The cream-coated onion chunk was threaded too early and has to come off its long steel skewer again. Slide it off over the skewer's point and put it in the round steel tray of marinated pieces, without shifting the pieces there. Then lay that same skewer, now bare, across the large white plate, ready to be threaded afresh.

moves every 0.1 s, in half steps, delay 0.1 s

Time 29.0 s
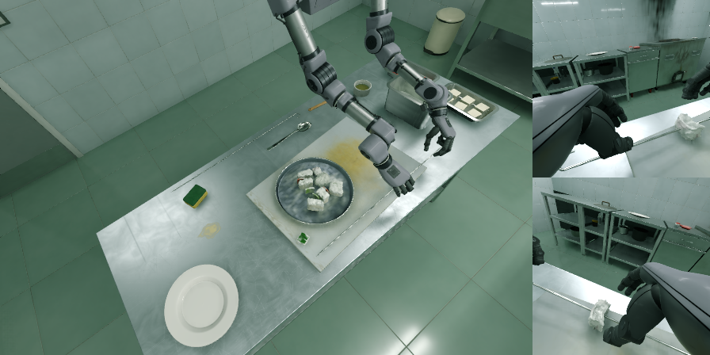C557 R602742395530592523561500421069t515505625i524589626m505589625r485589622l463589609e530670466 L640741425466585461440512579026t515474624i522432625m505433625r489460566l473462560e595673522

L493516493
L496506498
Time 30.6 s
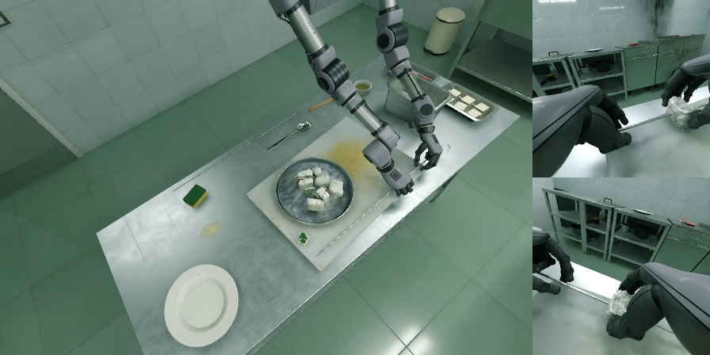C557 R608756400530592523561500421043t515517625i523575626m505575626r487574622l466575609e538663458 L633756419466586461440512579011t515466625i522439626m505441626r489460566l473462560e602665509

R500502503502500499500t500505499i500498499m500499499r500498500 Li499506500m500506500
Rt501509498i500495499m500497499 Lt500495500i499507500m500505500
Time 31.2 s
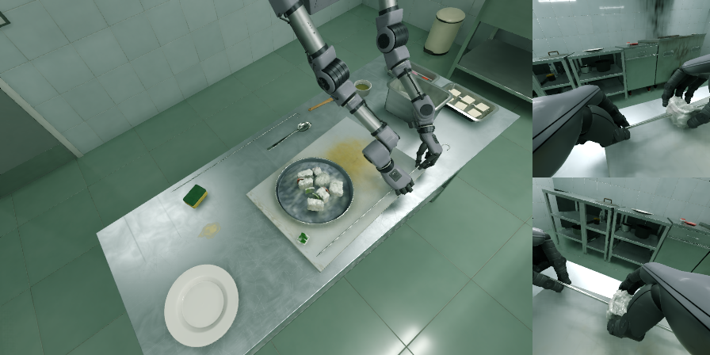C557 R608756400531592524561500421042t515518624i523574625m505575625r487570622l467571609e538663458 L633756419466586461440512579000t515460625i521447626m505449625r489460566l473462560e602665509

R499494498m500495499 L499494498498500501500t501488496m500504499r500500497
R498486497 L498486497497502502500r500500497l500500498
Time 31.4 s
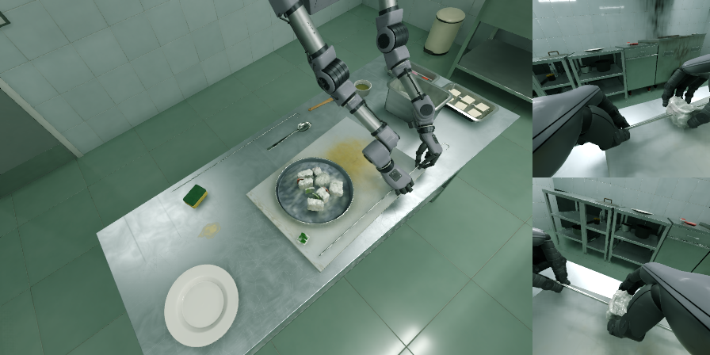C557 R608756400531592524561500421042t515518624i523574625m505575625r487568622l467569609e538663458 L633756419466586461440512579000t515461624i521449626m505451623r489460564l473462557e602665509

R493470493 L494474495493502507500t502487496r500500497l500500498
R490458492 L490462492491502511500i500504498r500500497l500500498
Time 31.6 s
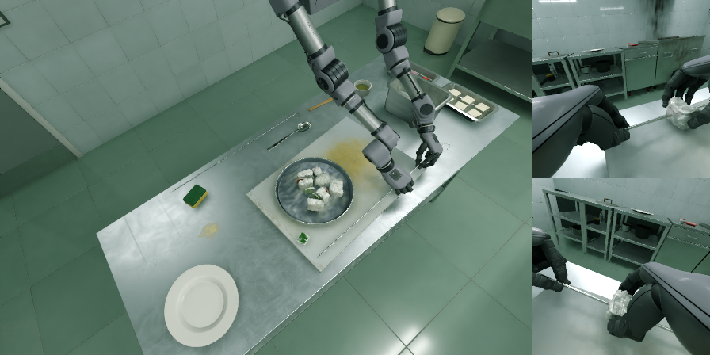C557 R608754400531592524561500421042t515518624i523574626m505575625r487568622l467569609e537664459 L633754418465585460440512579000t515461624i521449626m505452624r489460562l473462557e601666510

R489446491 L495452496491502509500i500504498r500499497l500500498
R488438489 L504442502491502504500i500504498l500499498
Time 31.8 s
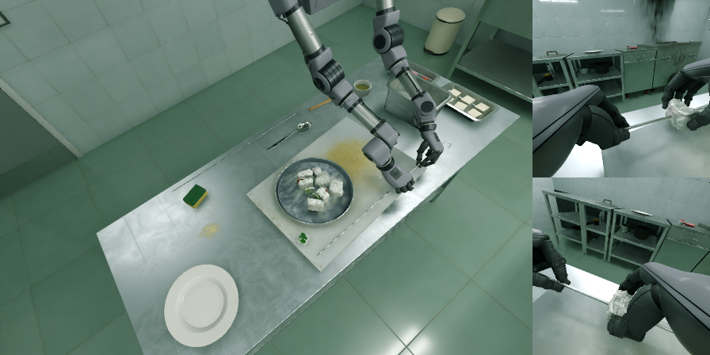C557 R607750399531592524561500421042t515518624i523574626m505574625r487568622l467569609e535667463 L631750417462582458440513579000t515460624i521449626m505452624r489460560l473462555e599668512

R480436482 L519436516488502496500i500504498r500499498l500499498
R471438476 L532434529484500491500
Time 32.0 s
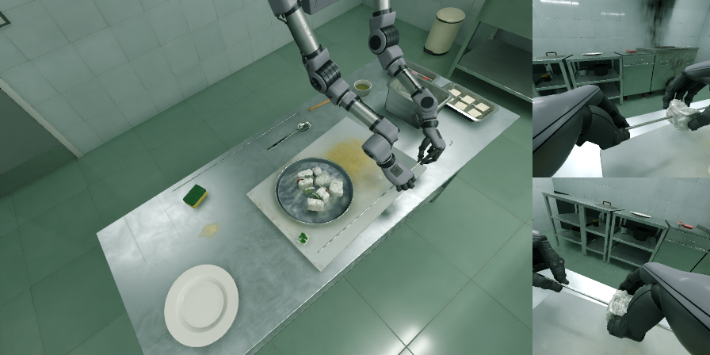C557 R606743398531592524561500421042t515518624i523574626m505574625r487568622l467569609e532669467 L632744417460580455440514579000t515461625i521450626m505453624r488459558l473462554e596670516

R463446472 L541440535482500488500r500499498l500499498
R463454472 L543450533481502487500
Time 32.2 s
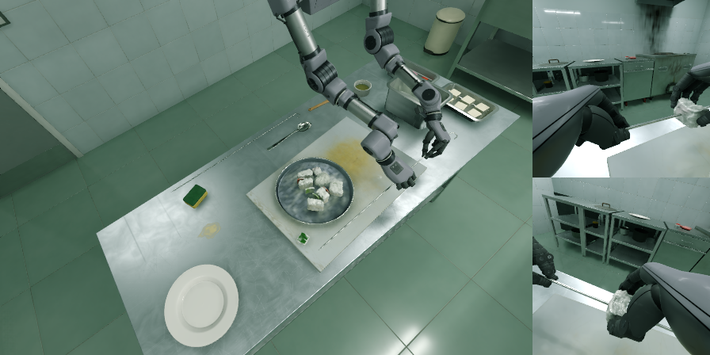C557 R603737395531592524561500421042t515518624i523574626m505575625r487568622l467569609e530671468 L635737420463579451441520578000t515461625i521450625m505453624r488459558l473461553e593673522

R472468478 L533464526483502490500
R484480484 L521476517488500494500
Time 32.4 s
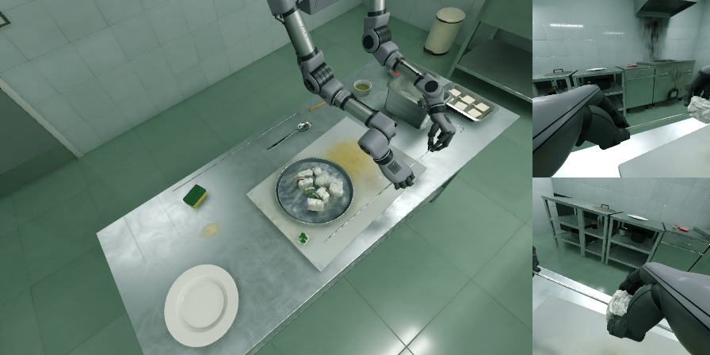C557 R599732393531592524561500421042t515518624i523574626m505574625r487568622l467569609e527672468 L639731424467578446443528577000t515461625i521450625m505453624r488458556l472460552e594676527

R491490491 L511488509
hold
